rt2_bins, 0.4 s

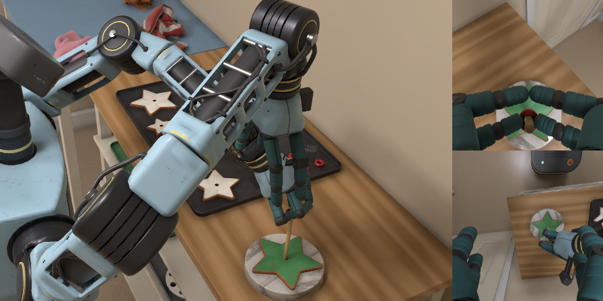R 398 -259 370, 0 0 -100, 0 100 0, 112, tips 19 -66 131, 19 66 131, -19 66 131, -19 -66 131. L 528 -178 163, 52 -31 -79, -53 -85 -1, 0, tips 19 9 107, 19 -7 106, -19 -13 109, -19 15 109. Base. Camera 73 -852 912, 31 73 -61, 93 -37 4

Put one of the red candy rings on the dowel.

0 128 128 128 128 128 128 0 128 128 128 128 128 128 128 128 128 128 128 128 125 129 83 107 97 128 255 128 128 128 128 128 128 128 128 128 128 128 128 128 128 128
